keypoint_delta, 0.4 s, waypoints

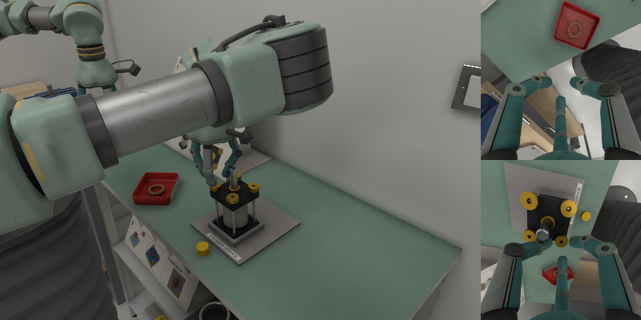R -66 407 642, 0 100 0, -93 0 -37, 33, tips 0 -24 147, 22 11 146, -20 15 146. L -347 347 824, 0 100 -1, 70 0 -71, 34, tips 0 25 146, 21 -13 147, -22 -13 147. Base. Camera 566, -1 50 86, 100 3 0

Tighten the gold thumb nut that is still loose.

R507467492501500509500500490t500501500i500501500m499499500 L500500500501500500500500500t500500501i500500500m500500500 B500500500
